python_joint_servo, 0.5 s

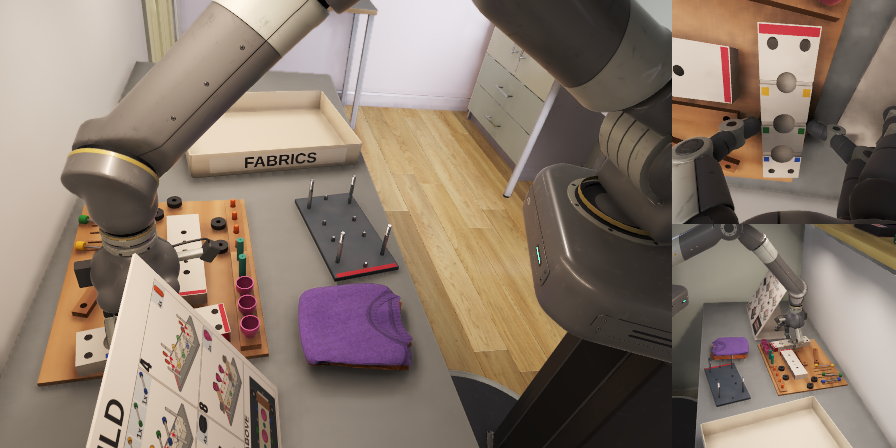R joints -17 54 5 84 -17 49 -115, 644 225 27, -2 2 -100, -58 82 2, 60, tips 0 -43 168, 30 124 157, 0 41 170, -30 124 157. Torso joints 772. Camera 367 574 588, 10 -77 -62, -96 -23 14
arm.servo_j([-0.295, 0.950, 0.093, 1.465, -0.304, 0.862, -2.005])
arm.gripper.move(0.060)
arm.move_thumb(0.000, -0.043, 0.168)
arm.move_index(0.030, 0.124, 0.157)
arm.move_middle(0.000, 0.041, 0.170)
arm.move_ring(-0.030, 0.124, 0.157)
torso.move(0.772)

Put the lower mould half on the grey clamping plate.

arm.servo_j([-0.295, 0.952, 0.093, 1.467, -0.303, 0.854, -2.003])
arm.gripper.move(0.049)
arm.move_thumb(0.000, -0.037, 0.158)
arm.move_middle(0.000, 0.036, 0.163)
